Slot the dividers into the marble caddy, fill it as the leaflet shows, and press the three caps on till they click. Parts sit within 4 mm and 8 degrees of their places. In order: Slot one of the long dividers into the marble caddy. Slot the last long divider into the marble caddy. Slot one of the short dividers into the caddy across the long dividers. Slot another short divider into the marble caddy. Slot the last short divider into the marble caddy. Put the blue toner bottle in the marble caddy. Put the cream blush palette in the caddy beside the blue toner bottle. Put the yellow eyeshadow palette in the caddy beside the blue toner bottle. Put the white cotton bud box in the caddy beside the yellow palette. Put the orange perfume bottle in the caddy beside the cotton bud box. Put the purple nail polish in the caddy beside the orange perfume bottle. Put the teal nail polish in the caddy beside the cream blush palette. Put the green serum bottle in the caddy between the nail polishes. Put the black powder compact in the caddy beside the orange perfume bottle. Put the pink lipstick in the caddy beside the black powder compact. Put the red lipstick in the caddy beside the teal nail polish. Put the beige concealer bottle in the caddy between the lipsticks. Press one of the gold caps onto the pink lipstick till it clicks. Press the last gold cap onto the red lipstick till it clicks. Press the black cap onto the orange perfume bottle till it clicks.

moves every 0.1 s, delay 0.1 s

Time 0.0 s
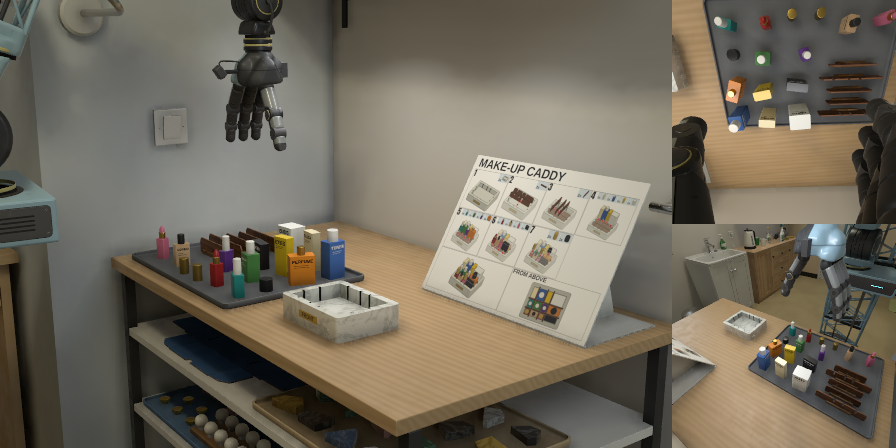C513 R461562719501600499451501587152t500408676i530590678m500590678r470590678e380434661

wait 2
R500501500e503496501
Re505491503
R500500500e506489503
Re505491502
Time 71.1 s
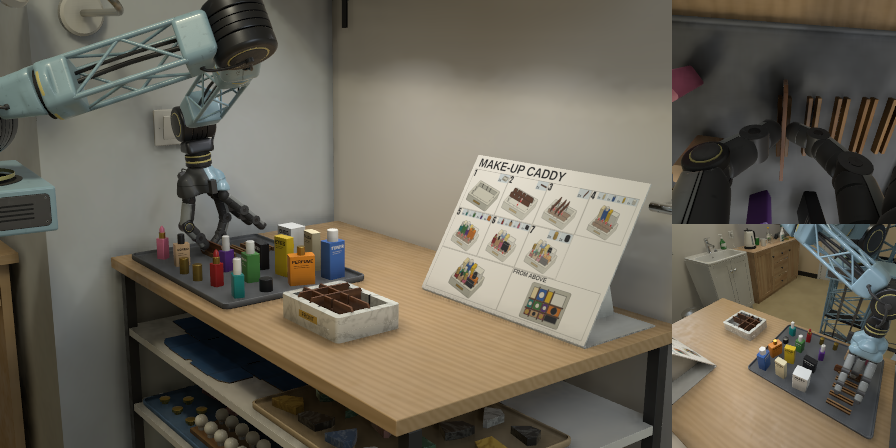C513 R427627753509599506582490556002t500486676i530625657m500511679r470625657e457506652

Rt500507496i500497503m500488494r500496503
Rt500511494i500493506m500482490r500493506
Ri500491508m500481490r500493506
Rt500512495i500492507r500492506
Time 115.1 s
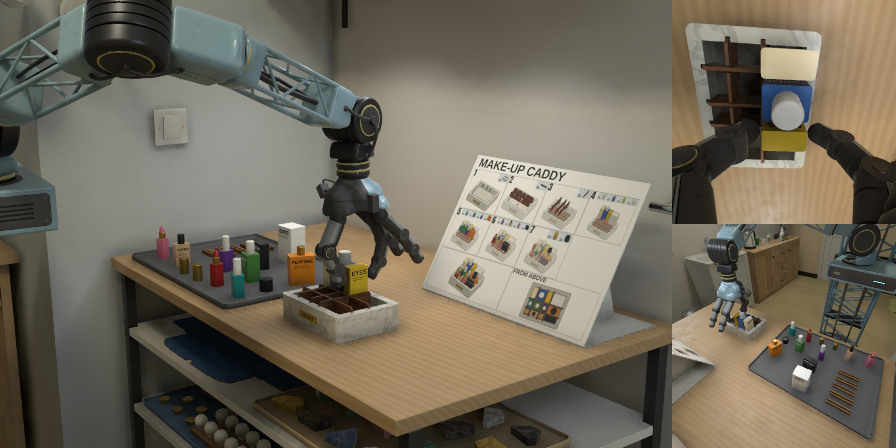C513 R509615639503600501582496557049t500463676i530624657m500535678r470623658e428504563

R499492500i500501500
R500484500
R500475502e494488500
R498468505e493485501
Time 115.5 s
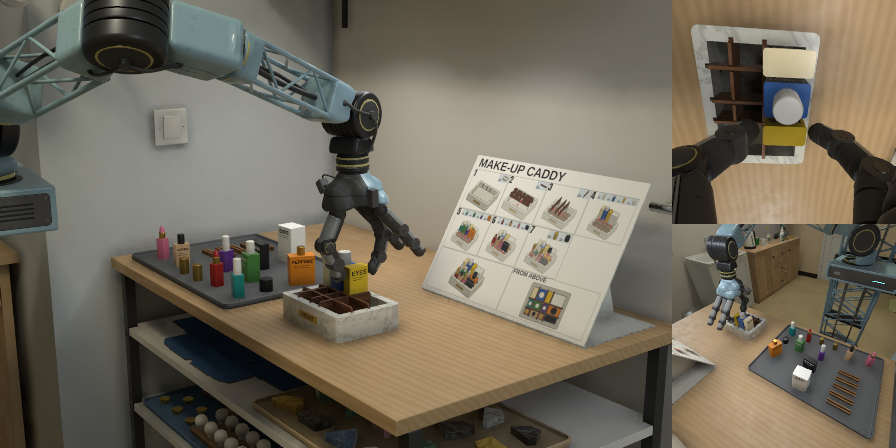C513 R509610639504600501582496557050t500462676i530625657m500536678r470625657e426501564

R493468519501499499500i500501499e496482506
R487472535e500482511
R483483548501499498500e507487517
R482493554502499498500e511490521
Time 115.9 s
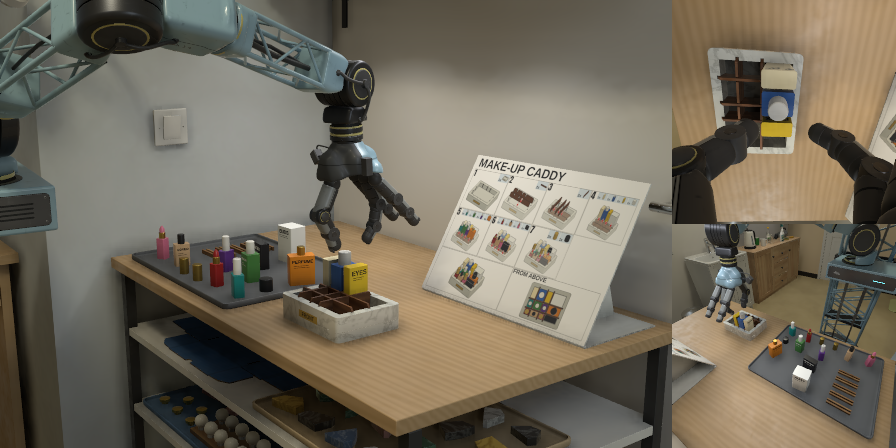C513 R505597650505600502582494557050t500462676i530623658m500536678r470625657e426493568

R481500556502499498500e514493523
R480504556502499498500e516496525
R480506556503499497500e516498525
R480505556503499497500e516498527
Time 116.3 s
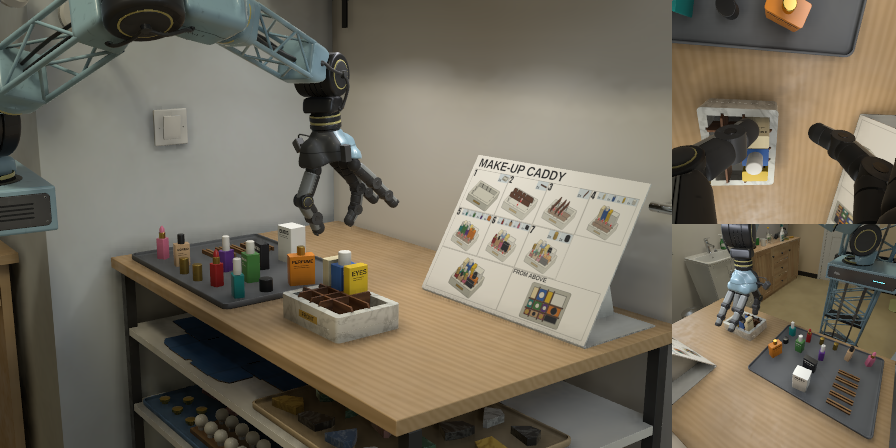C513 R496598677510599506580489558051t500462676i530623658m500536678r470625657e433491579

R480505556503498497500e517499530
R480506556503498497500e517500531
R480506556503499497500e516499532
R481505556503499497500e516500536
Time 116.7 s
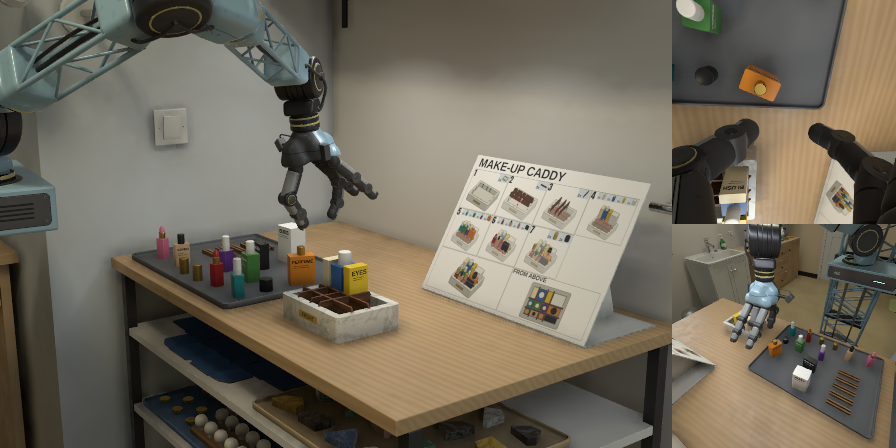C513 R488600702514599510579483559051t500462676i530623658m500536678r470625657e441490594

R480505556503498497500e516501538
R480506555503498497500e515503540
R482507551e514504539
R484509546502499498500e512505537
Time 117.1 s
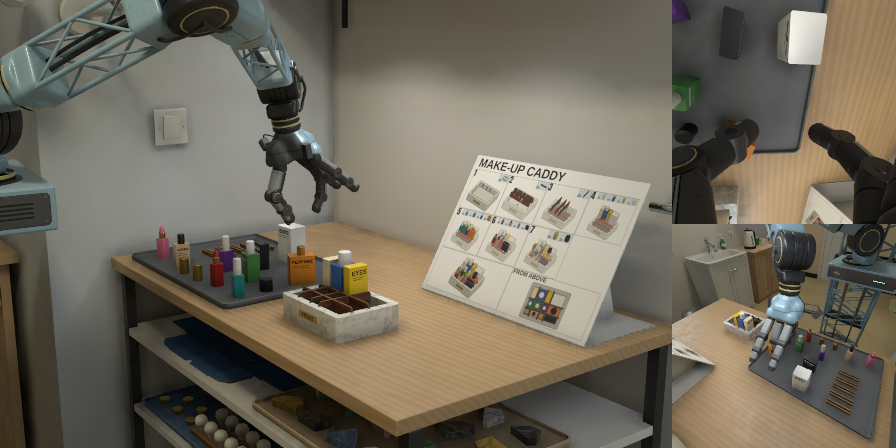C513 R480603724517598513577478560051t500462676i530623658m500536678r470625657e448491612

R487510537e510506531
R490511528502500499500e508507524
R494511518e506507515
R497510509e504507508
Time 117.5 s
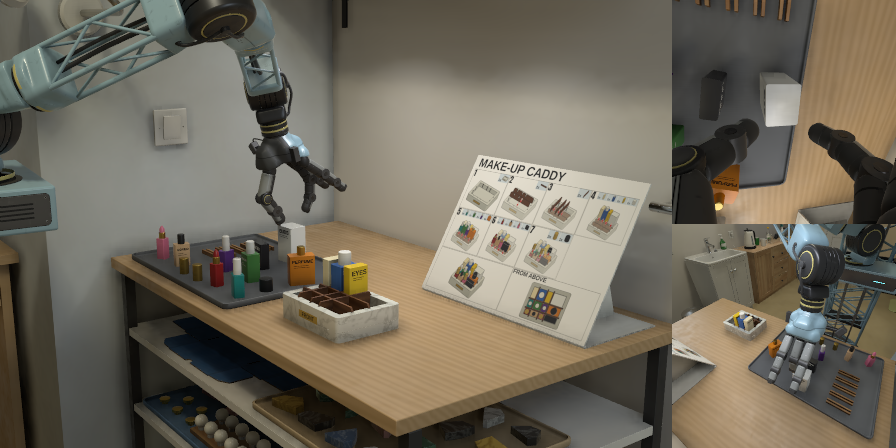C513 R475607739519597515576476560051t500462676i530623658m500536678r470625657e452494623

R499506503
hold
hold
hold
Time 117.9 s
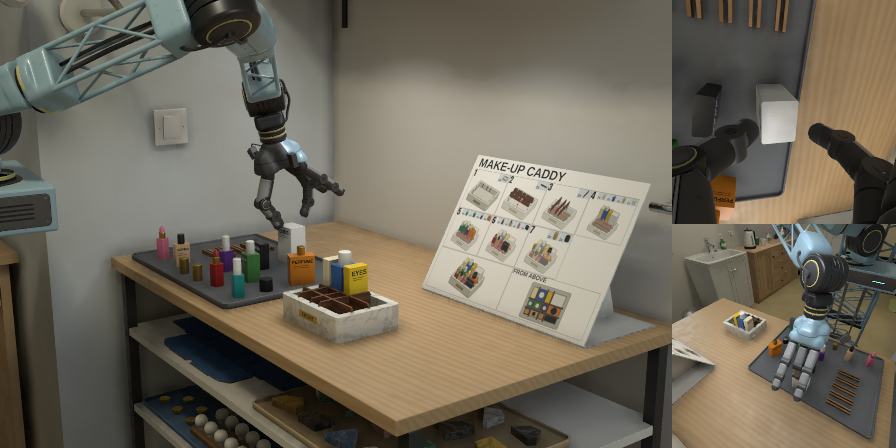C513 R475609740519597515576476560051t500462676i530623658m500536678r470625657e452495624

R501503500
R501506500500499499500
R501511500
R500515500500500500500
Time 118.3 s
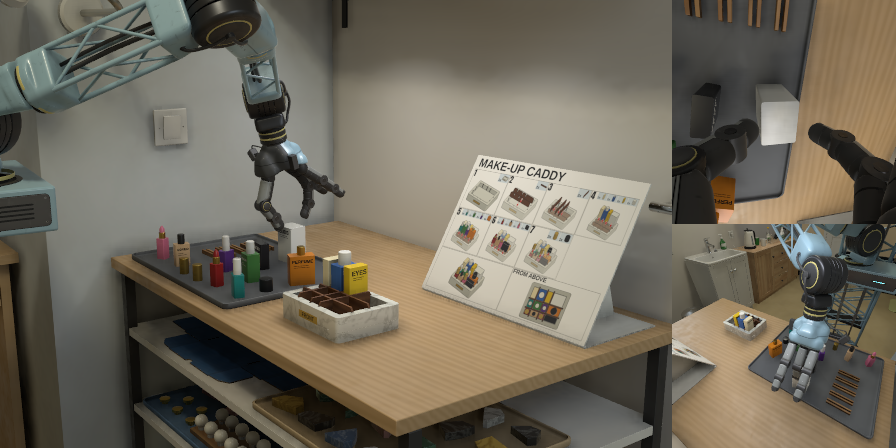C513 R475612740520597515575475561051t500462676i530623658m500536678r470625657e453496625

R500516500e505511502
R500514500e505511501
R500509500
R500505500
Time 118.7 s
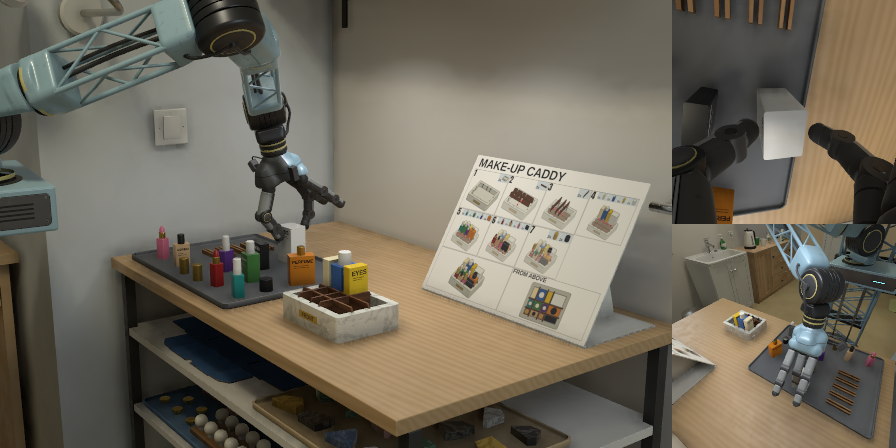C513 R476618740519597515576475561051t500462676i530623658m500536678r470625657e455500626

R499503500
hold
R500500500
hold
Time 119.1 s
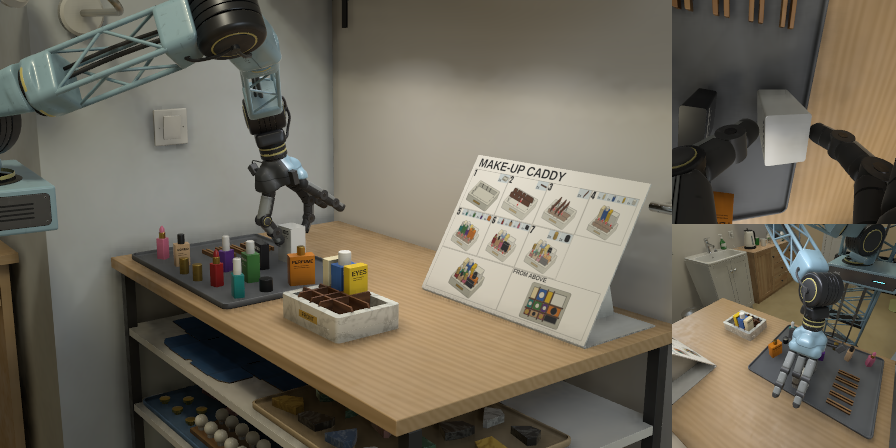C513 R475619740519597515576475561051t500462676i530623658m500536678r470625657e455500626

Rt500502500m500498500
Rt500505500m500494500
hold
Rt500505500m500494500
Rt500505500m500494500
